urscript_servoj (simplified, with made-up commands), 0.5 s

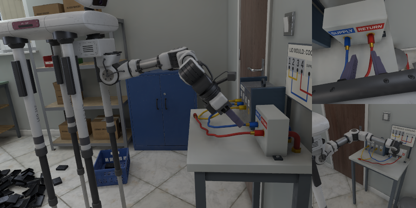R joints -2 100 95 86 120 88 -94, 813 -356 100, 64 9 -77, 14 -99 0, 34. Torso joints 601. Base. Camera 719 -1110 380, -22 94 -27, 98 20 -8
servoj([-0.0347, 1.7429, 1.6529, 1.5080, 2.0927, 1.5362, -1.6430])
rq_move(176)
set_torso([0.601])
set_base([0.000, 0.000, 0.0000])

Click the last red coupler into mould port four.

servoj([-0.1979, 1.8583, 1.6612, 1.7516, 1.8822, 1.8162, -2.1286])
rq_move(132)
set_torso([0.599])
